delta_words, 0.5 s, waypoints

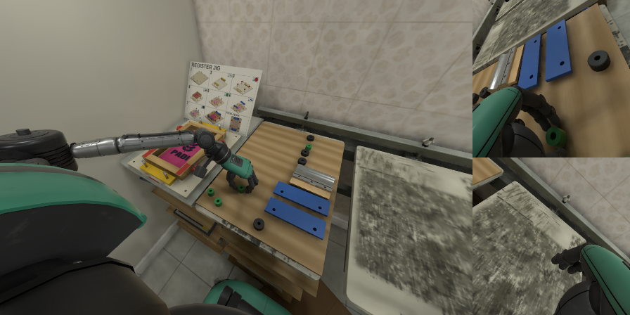R 509 331 85, 2 100 0, 50 -1 86, 96, tips 15 -12 123, 21 106 124, 4 106 125, -13 107 122, -28 104 102. L -3 462 313, 0 100 -2, -98 0 18, 30, tips 15 -25 124, 24 -69 125, 6 -69 125, -10 -40 66, -22 -39 59. Base. Head 30 38. Camera 1286, -3 71 71, 100 5 0

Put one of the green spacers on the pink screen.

R right 0t500500500 L down 1 close 10t500496500i500505500m500506500r500500500l500500500 B500500500
